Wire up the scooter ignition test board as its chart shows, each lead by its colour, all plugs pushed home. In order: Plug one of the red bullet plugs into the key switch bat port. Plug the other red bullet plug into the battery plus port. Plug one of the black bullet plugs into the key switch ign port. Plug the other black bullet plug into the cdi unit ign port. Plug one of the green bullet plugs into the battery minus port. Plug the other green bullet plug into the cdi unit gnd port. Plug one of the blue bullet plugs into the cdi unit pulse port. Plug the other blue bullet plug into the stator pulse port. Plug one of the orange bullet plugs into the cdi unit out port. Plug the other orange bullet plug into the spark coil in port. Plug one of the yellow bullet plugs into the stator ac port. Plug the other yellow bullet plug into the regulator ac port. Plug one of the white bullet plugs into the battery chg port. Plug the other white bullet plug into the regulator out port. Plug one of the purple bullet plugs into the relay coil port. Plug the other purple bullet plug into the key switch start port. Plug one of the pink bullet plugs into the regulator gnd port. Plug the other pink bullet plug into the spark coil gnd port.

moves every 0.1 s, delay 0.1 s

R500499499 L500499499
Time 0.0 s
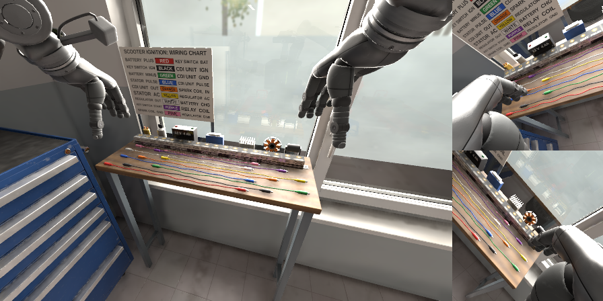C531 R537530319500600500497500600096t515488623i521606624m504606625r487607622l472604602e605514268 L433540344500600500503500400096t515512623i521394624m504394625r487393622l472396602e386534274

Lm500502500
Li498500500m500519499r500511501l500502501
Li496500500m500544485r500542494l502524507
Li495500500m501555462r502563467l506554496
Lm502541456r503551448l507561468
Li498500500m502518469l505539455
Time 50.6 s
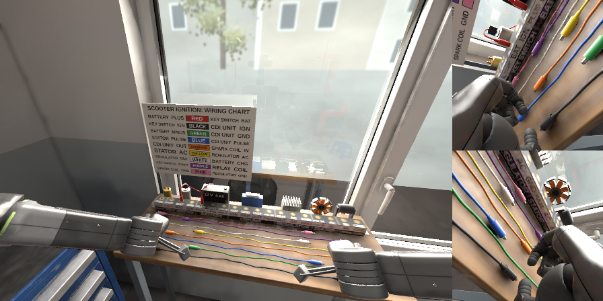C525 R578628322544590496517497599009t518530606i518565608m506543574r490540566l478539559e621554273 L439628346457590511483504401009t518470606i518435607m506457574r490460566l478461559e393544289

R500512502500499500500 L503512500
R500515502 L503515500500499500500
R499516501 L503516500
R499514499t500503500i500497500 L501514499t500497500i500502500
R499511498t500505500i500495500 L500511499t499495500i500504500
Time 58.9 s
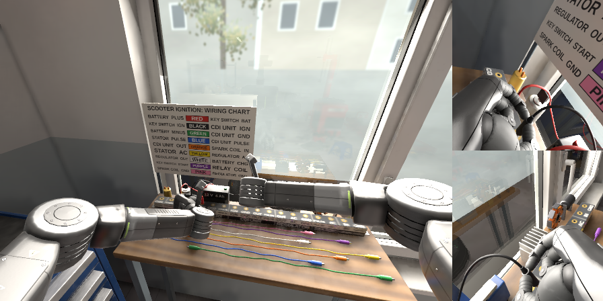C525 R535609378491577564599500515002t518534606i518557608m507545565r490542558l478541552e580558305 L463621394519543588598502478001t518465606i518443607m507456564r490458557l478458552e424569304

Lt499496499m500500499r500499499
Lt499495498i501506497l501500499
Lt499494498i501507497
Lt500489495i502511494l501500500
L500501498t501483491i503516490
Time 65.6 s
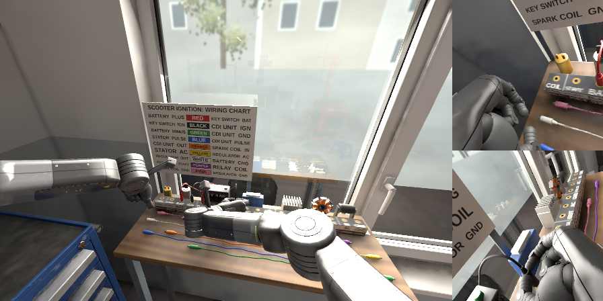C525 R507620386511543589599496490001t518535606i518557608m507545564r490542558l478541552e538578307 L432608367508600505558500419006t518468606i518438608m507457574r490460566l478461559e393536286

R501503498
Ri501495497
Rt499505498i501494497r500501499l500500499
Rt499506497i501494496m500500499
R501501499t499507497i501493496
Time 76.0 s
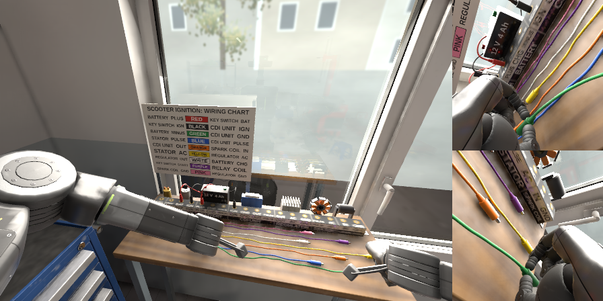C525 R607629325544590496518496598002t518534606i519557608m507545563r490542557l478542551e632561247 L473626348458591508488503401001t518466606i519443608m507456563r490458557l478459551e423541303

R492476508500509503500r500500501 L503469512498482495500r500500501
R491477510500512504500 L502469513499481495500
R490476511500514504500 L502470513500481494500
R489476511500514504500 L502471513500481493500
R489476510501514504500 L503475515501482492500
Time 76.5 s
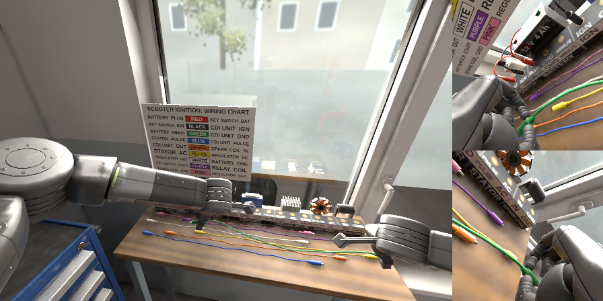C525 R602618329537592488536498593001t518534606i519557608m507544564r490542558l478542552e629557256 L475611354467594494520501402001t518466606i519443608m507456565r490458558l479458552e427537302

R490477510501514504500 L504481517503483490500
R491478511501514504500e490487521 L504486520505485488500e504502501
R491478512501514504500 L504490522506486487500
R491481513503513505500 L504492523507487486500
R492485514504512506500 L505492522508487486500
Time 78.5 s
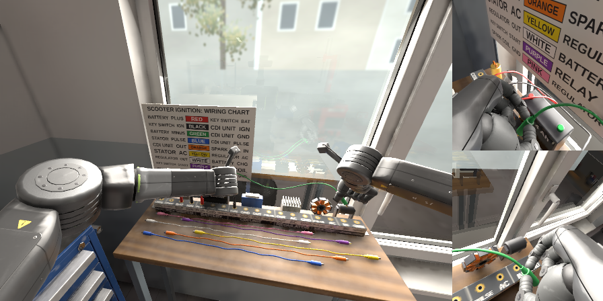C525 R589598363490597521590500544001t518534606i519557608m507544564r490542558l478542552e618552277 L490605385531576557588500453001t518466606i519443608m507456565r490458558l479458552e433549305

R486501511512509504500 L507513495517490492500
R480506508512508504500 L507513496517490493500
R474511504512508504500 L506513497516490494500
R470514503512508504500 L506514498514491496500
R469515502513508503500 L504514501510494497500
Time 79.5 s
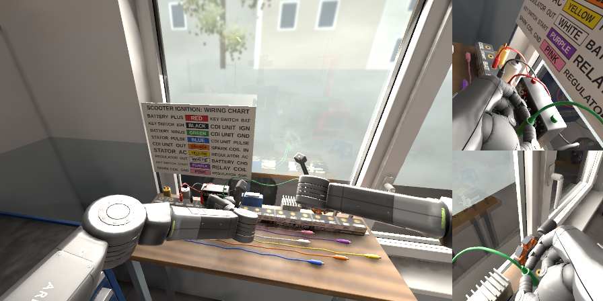C525 R567607372489579561598500518001t518534606i519557608m507544564r490542558l478542552e607558289 L495617387522544587597499476001t518466606i519443608m507456565r490458558l479458552e446569306

hold
R498499499501500500500 L499499499
hold
hold
hold
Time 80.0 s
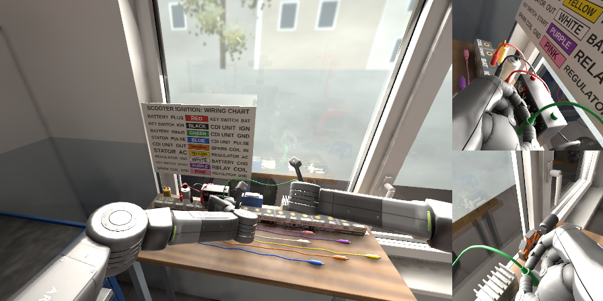C525 R565608372490576564599500515001t518534606i519557608m507544564r490542558l478542552e605560291 L495619388522544587597499476001t518466606i519443608m507456565r490458558l479458552e446572306

L499500499500501501500
Rt500502500i501496498m500500501l501499500 L499502499e500507499
L499503499501501502500e501510499
L499504499e501511498
L499504499e501510499
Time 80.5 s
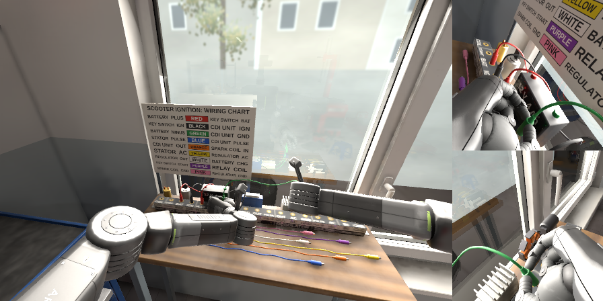C525 R565609372490576564599500515002t518534607i519556608m507544565r490542558l479541552e605560291 L495621388522544587597502474001t518466606i519443608m507456565r490458558l479458552e446575305

R499498499 L499504498e501510499
L499503498t499496498i500503499l500501501e500510499
L499503499500500500500e501508498
L499503499t499495497i500504498m500500499r500500499l500500499e501506499
Lt500494497i501505497r500499499
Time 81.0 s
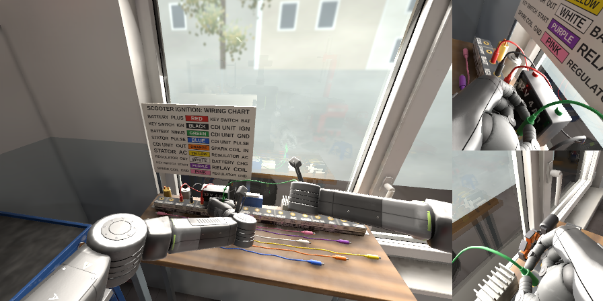C525 R565608372490576564599500515002t518534607i520556608m507544565r490542558l479541552e605560291 L495622388522544587597502475001t518466606i518443608m507456565r490458558l478459553e445578305

Li501506497r500499498
Lt499493497i501507497m500499499
Lt500492496
Lt500491496i502508496
L499501498t501486492i503513492
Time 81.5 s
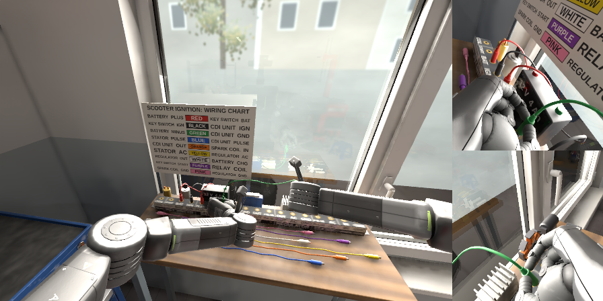C525 R565608372490576564599500516002t518534607i520556608m507544565r490542558l479541552e605560291 L495622388522544587597502475001t518466606i519443608m507455563r490457556l478459551e445578305

L500501497t501482489i503517489
L500502497i503517489
Rt501504498i500497498 L500503496t501481489
L500503496
L500505496
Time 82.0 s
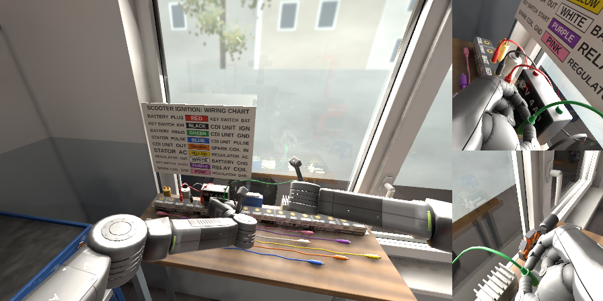C525 R565608372490576564599500516002t518534607i519556608m507544565r490542558l479541552e605560291 L495622388522543587597502475001t518465606i519444608m507455563r490457556l478459551e445579305

L500506497
L500507497
L500507497
L500508497
L501509497
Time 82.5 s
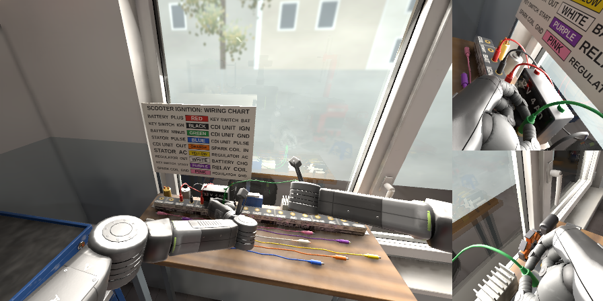C525 R565608372490576564599500515002t518534606i519556608m507544565r490542558l479541552e605560291 L495623388522543588597502475001t518465606i519443608m507455563r490457556l478459551e446579305

L501510497
L501510497
L501509497i503518487m500500499
L501507496
hold
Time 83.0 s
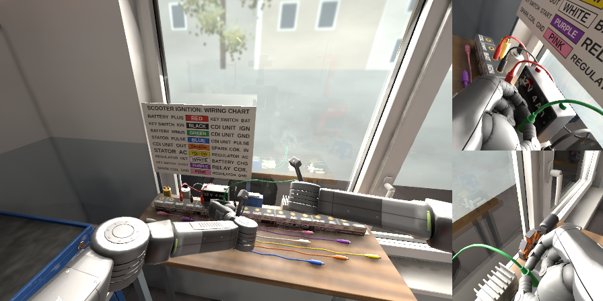C525 R565608372490576564599500516002t518534606i519556608m507544565r490542558l479541552e605560291 L496624388522543588597502475000t519464606i519443609m507455563r490457556l478459551e446580304

hold
L501507497t500489494i502512493
L500505497t500498499i500502499
L500503497t499501500i499499500
L499499498500500500500t499502500i499498500
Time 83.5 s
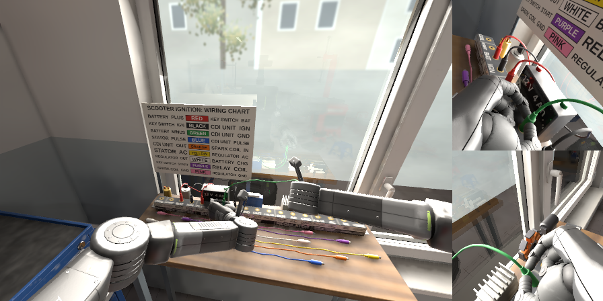C525 R565608372490576564599500516002t518534606i519556608m507544565r490542558l479541552e605560291 L496625387522544587597502475001t520464606i520442609m507455562r490457556l478459551e446580304

L498495495501500500500t500503500i500498500e499493501
L497492491t500503501i500498500e496488502
L495491484t500502500i499498500e492483503
L492491480499501500500t499501500i499497499m500501505r500500503l501502502e488480504
L486490481496503501500i499498499m500501506r500501504l501502505e481474504
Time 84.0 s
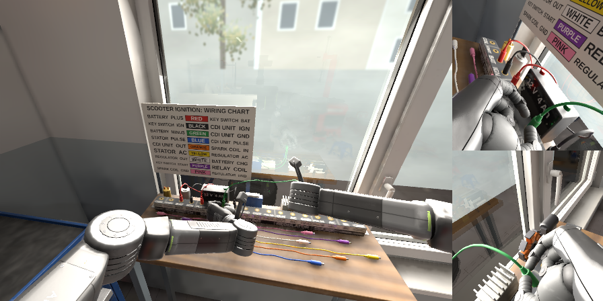C525 R565608372490576564599500516002t518534606i519556608m507544565r490542558l479541552e605560291 L494622382522543587597502474006t519468606i518438609m507455563r490457557l478459551e443574306

L481490485492505502500m499500506r500504505l501502505e475474503
L476490489488507504500m499500506r500502505
R498498499 L474491491485510505500i500501500m500500505r500499504l500500502
R493498499502501500500 L472490493484511506500t499500501m500500502r500499503l500500502
R485499499504502500500 L472490493484511506500m500500502r500500502
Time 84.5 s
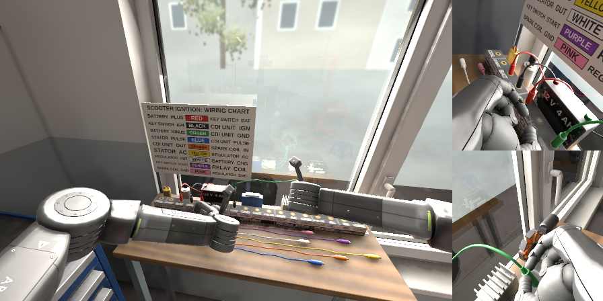C525 R565608372490576564599500515002t518534606i519556608m507544565r490542558l479541552e605560290 L484619376529559575593502462006t518468606i518437608m506456572r490459564l479461557e430563306

R471500499506504500500 L472490493485511507500l500500502
R458500499509506500500e467504523 L471490493485511507500r500501501
R447499499512507500500e453496529 L471490494485511508500m500500501
R443500500514507500500e442488530 L471490494486511508500r500500501e471486487
R441502503515507499500e432486528 L472490493486511509500e474487488
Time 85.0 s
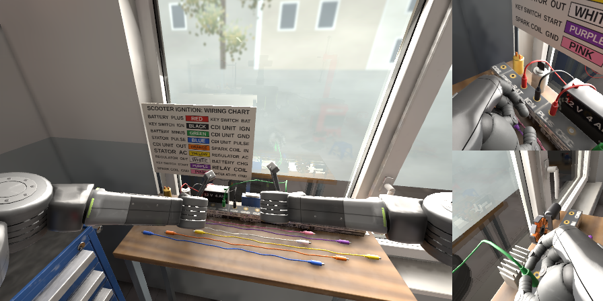C525 R547608372496566575600499507002t518534606i519556608m507544565r490542558l479541552e593561299 L471615372532580551584502445006t517468607i518438608m506456574r490460566l478461559e413552301

R443504506514507499500e426488523 L472490493486511510500e479486488
R446507510513507499500t499503498e422494517 L473490493487511511500
R452510513512506499500e429507510 L473490493487511511500
R464511514509505499500t499504498i500496498 L473489494487511511500
R477514512506503499500t500505498m500500499r500501499l500501499 L474490494488511512500
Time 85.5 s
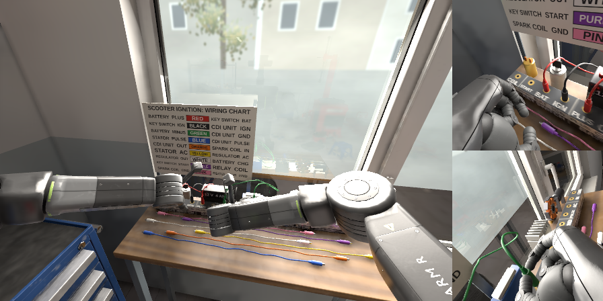C525 R520612379507546588600496494001t517534606i519557608m507544565r490542558l479541552e553559310 L456611368523595523570500429006t517468607i518438608m506456574r490460566l478461559e402544294

R491514511i501494497 L475491493489511512500
R499513509501500500500i501495498m500501498r500501498 L478491494490510511500
R502509507t500503499i501497499m500500499r500500499 L482492495492508509500
R502506504i501497498r499500500 L488494496495505507500
R501503501m500500501r500500501l500499501 L494497498498503504500
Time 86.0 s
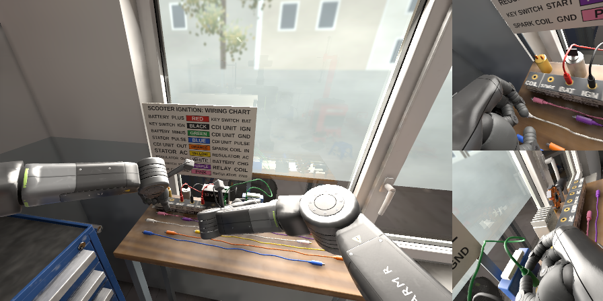C525 R517618383509544590600496492002t517534606i519557608m507545563r490543556l478542551e547565310 L445608365509599506559499419006t517468607i518438608m506456574r490460566l478461559e398540291

R501501499
L501499499
hold
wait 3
R503499499 L503498499
hold
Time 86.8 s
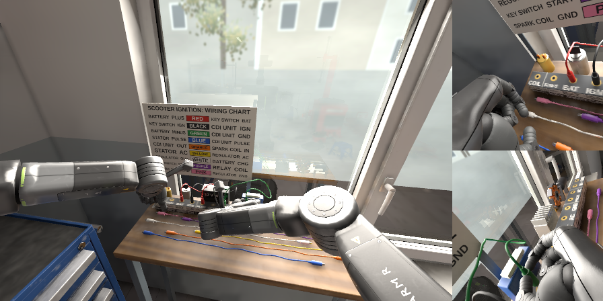C525 R517618384509544590600496492002t517534606i519557608m507545564r490543557l478541552e547565310 L444608365507600505558500418006t517468607i518438608m506456574r490460566l478461559e398539290

hold
hold
R501500499500500501500
R501502500
R502504500500500502500
